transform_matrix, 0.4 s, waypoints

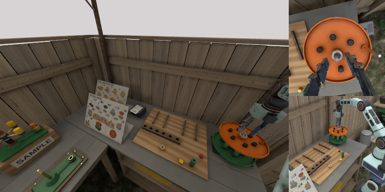R 656 -64 226, 0 0 -100, 28 -96 0, 50. Base. Camera -11 191 727, 64 52 -57, 63 -77 0
matrix: 0.960 0.280 0.000 0.656 0.280 -0.960 0.004 -0.064 0.001 -0.004 -1.000 0.226; gripper: 0.050
base: 0.000 0.000 0.000

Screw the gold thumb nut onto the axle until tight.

matrix: 0.926 0.378 0.003 0.599 0.378 -0.926 0.005 -0.025 0.005 -0.004 -1.000 0.266; gripper: 0.054
